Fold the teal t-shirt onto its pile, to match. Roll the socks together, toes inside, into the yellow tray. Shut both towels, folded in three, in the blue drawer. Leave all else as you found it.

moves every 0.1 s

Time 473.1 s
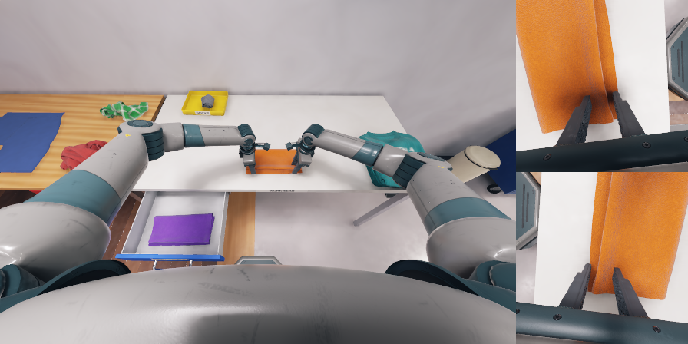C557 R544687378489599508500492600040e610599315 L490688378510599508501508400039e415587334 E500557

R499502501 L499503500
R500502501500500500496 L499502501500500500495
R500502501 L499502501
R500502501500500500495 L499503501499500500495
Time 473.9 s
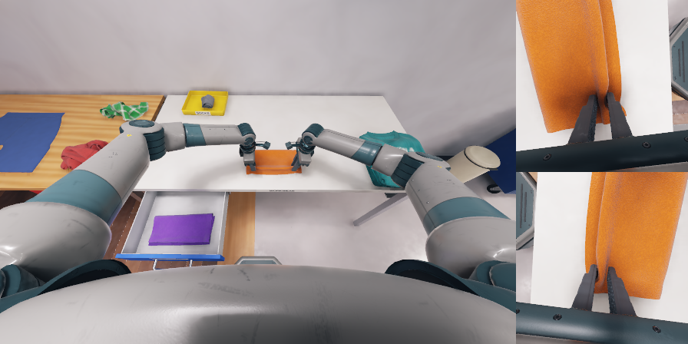C557 R543688380489599508500492600016e609599316 L490688380510599508501508400016e416588334 E500557

R500502503 L499503502
R500502502499500499495 L499503502500500500495
R500502503 L499503503
R500502502499500500494 L499503502499500500494
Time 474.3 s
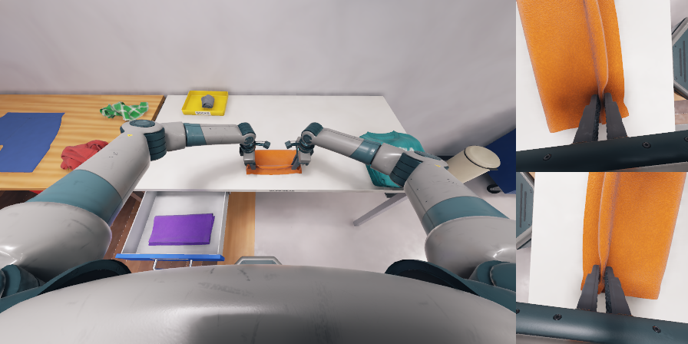C557 R543688381490599508500492600007e608599317 L490688381510599508501508400006e416587334 E500557

R500502503500500500494 L499503503499500500494
L499503502
L499503502500500500500
R500502501
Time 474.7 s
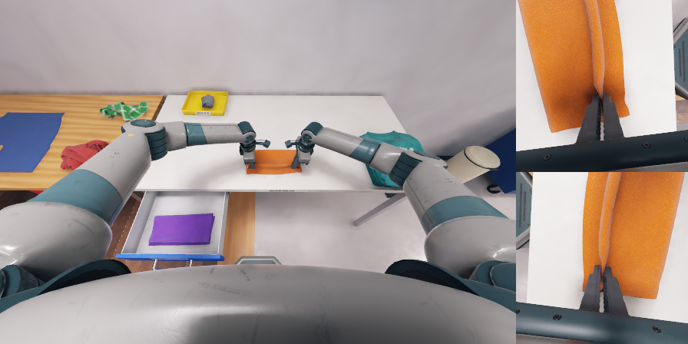C557 R543688382490599508500492600007e607599317 L490688381510599508501508400006e417588334 E500557

L499503501500500500490
L499502500
hold
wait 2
R500495503499500500500 L499496503
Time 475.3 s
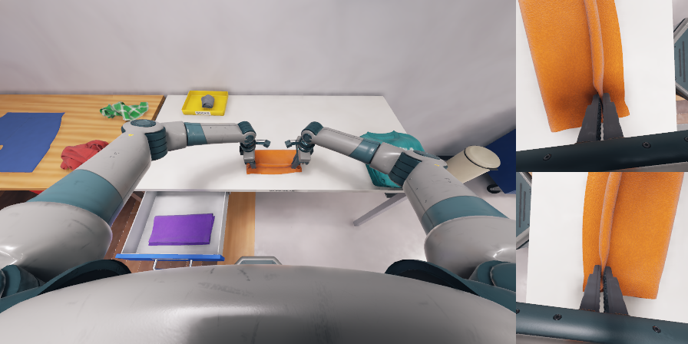C557 R543688382490599508500492600007e607598317 L490688382510599508501508400005e417587334 E500557

R501487506 L499488507499500500500
R500475512498500500500 L499476513498500500500
R500465516497500500490 L499465516497500500500
R499457518497500500500 L499457517
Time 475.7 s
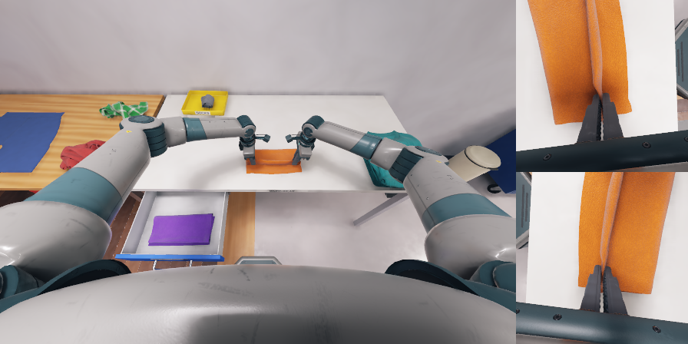C557 R543681384490599506500494600005e607595319 L490682384510599506501506400005e417584335 E500557

R499454519497500500500 L499454518498500500500
R498454520497500500500 L499454519498500500500
R498454521 L498454521498500500500e510474510
R498454522498500500500 L498455521498500500500
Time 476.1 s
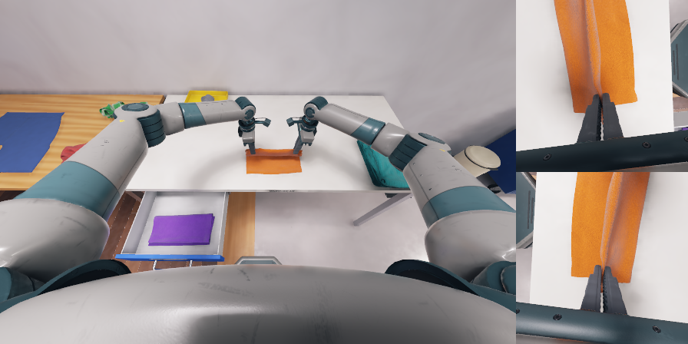C557 R543667391489599502500498600005e604588324 L490667391510599503501503400005e418576338 E500557

R497454520 L497454521498500500500
R496454517498499500500 L496454517498500500500
R495454513 L495454513498501500500
R494453509e490474514 L494453508
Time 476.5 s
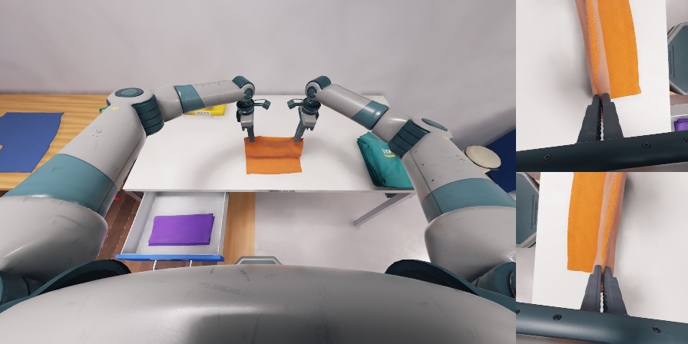C557 R542652398489599500499499600005e601581329 L489653397510599501501501400005e420568340 E500557

R493453504 L493453504
R492453499 L491453500
R491453496499500500500 L491453496e489474501
R490452493 L490453492e486473500
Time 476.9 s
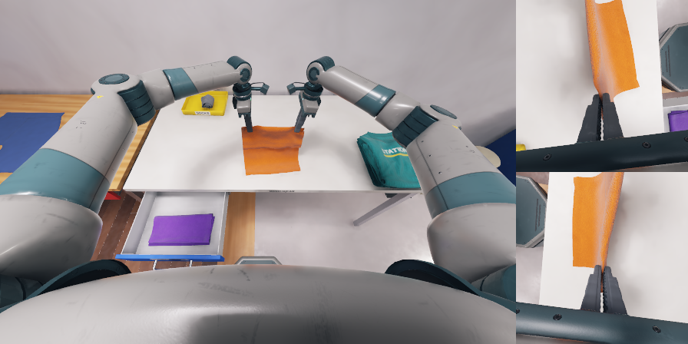C557 R540637399489599500499499600005e601573332 L487638398510599501501501400005e416560341 E500557

R489452490 L489453489
R488452486 L488453486499500500500
R488454483 L488453483
R489460483 L489459483
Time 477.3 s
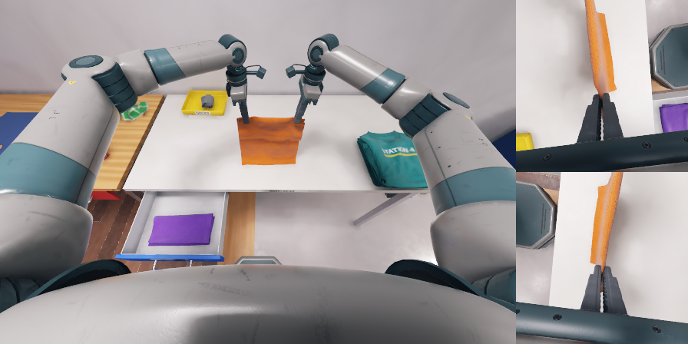C557 R536622395489599500499500600005e601566333 L483622395510599501501501400005e410551340 E500557

R491468485 L491468484
R494480489 L493480490
hold
hold
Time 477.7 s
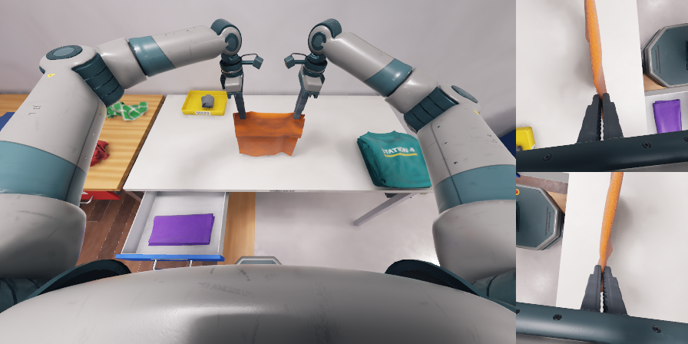C557 R534614392489599500499500600005e602563334 L481614391510599501501501400005e406547339 E500557

R500498499
hold
hold
hold
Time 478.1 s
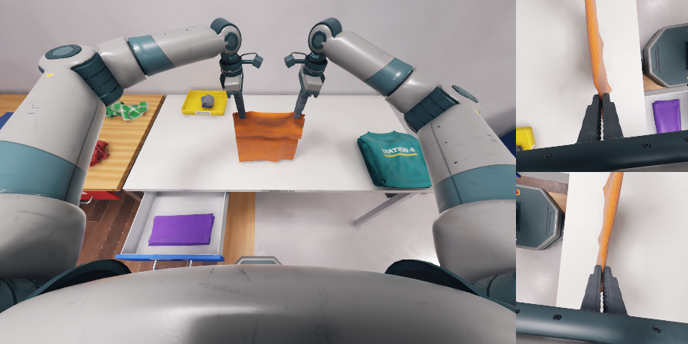C557 R534614391489599499499500600005e602563333 L481614391510599500501500400005e406547339 E500557

hold
R499499498 L499499497
hold
hold
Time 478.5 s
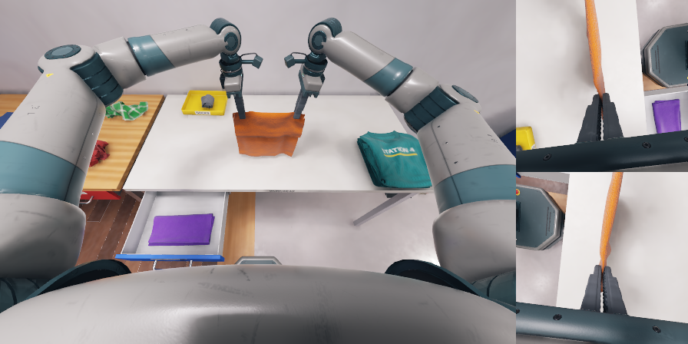C557 R534614391489599500499500600005e602563333 L481614391510599501501500400005e405547339 E500557

hold
hold
hold
hold
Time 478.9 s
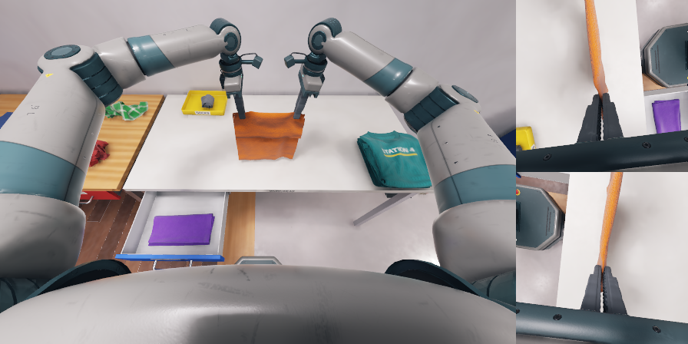C557 R534614391489599500499500600005e602563333 L481614391510599500501500400005e405547339 E500557

hold
hold
hold
hold
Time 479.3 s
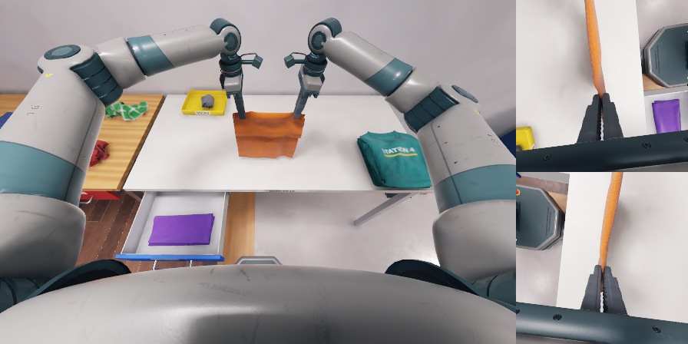C557 R534614391489599500499500600005e602563333 L481614391510599500501500400005e405547339 E500557

hold
hold
hold
hold
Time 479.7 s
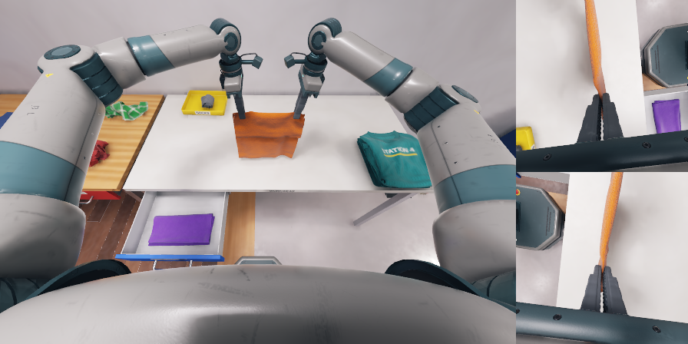C557 R534614391489599500499500600005e602563333 L481614391510599500501500400005e405547339 E500557

hold
hold
hold
hold
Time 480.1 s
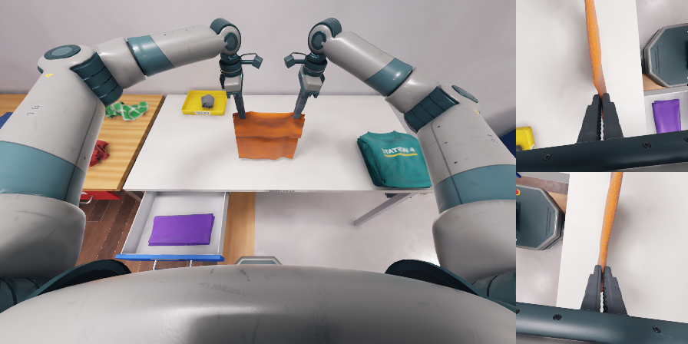C557 R534614391489599500499500600005e602563333 L481614391510599500501500400005e405547339 E500557

hold
hold
hold
hold
